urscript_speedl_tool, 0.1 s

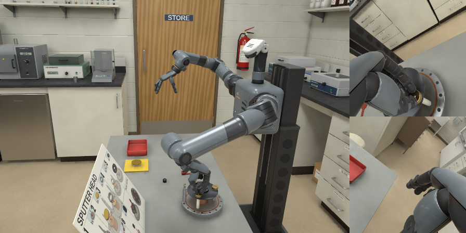R -47 391 1618, -1 100 1, -99 0 -10, 96, tips 17 -13 122, 29 106 123, 6 107 125, -18 107 121. L 97 579 845, -3 100 2, -91 -2 -41, 5, tips 16 -36 123, 24 -58 124, 6 -58 125, -13 -41 66. Base. Camera 681, 1 33 95, 100 -2 0

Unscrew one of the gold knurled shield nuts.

speedl(in_tool([0.000, 0.000, 0.000, 0.00, 0.00, 0.00]), a=5) # right
rq_move(0) # right
set_thumb([0.000, 0.000, 0.000]) # right
set_index([0.000, 0.000, 0.000]) # right
set_middle([0.000, 0.000, 0.000]) # right
set_ring([0.000, 0.000, 0.000]) # right
speedl(in_tool([-0.001, 0.000, 0.005, 0.00, 0.03, 2.04]), a=5) # left
rq_move(240) # left
set_thumb([0.000, 0.000, 0.000]) # left
set_index([0.000, 0.000, 0.000]) # left
set_middle([0.000, 0.000, 0.000]) # left
set_ring([0.000, 0.000, 0.000]) # left
set_base([0.000, 0.000, 0.00])
